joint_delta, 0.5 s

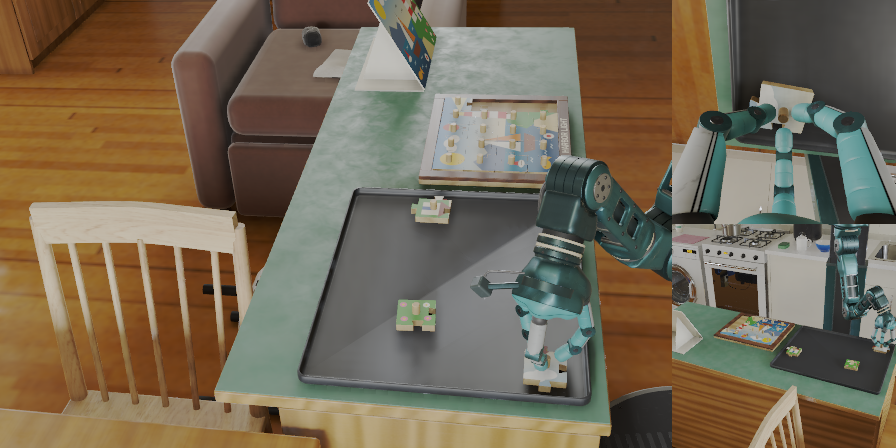R joints -31 17 124 18 -103 162, 397 226 39, 0 0 -100, -52 -85 0, 20, tips 0 -18 152, 16 9 152, -17 10 152. Torso joints 574. Base. Camera 618 1096 879, 5 -82 -57, -100 0 -7

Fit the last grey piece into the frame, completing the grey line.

R500491494499515495487t500507501i494496501m506496501 B500500500
